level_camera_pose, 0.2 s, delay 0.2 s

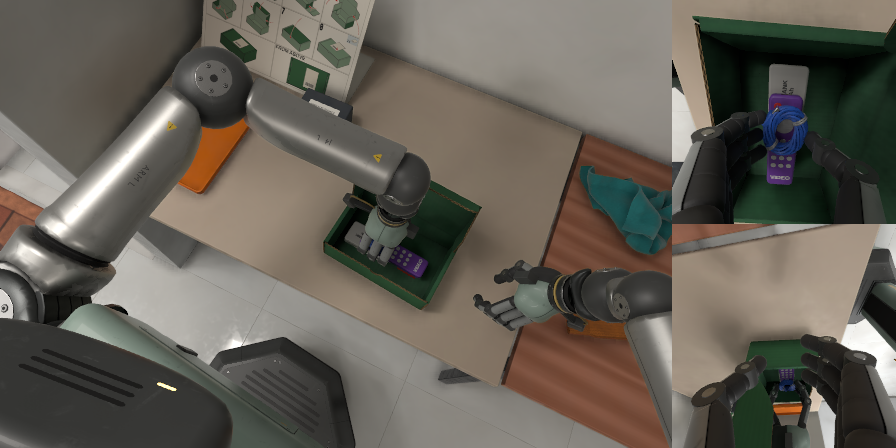R 317 816 180, -35 91 21, -50 1 -87, 39, tips 0 -29 145, 23 27 146, 0 27 146, -23 27 147. L 117 874 302, 0 100 -1, 52 1 85, 46, tips 0 33 145, 23 -28 147, 0 -31 147, -23 -27 146. Base. Camera 942, 2 93 36, 100 -2 0
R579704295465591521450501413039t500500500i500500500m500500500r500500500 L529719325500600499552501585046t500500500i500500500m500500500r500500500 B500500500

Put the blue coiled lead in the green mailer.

L529722325500600499552501585031t500496500i500501500m500504499
